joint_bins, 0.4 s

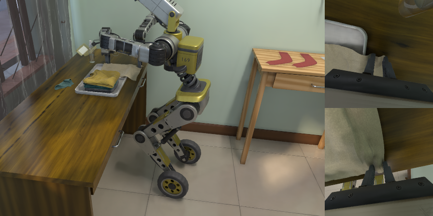R joints 102 41 -107 135 90 -77 82, 288 -122 763, 0 -1 -100, 20 -98 1, 23. L joints 93 -5 -100 57 98 -83 74, 496 -69 763, 0 0 -100, 21 -98 0, 20. Torso joints 241. Base. Camera -402 1469 1484, 27 -82 -51, -94 -34 5

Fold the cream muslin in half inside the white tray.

128 129 128 129 127 129 128 26 128 128 129 126 129 127 125 28 128 128 128 128
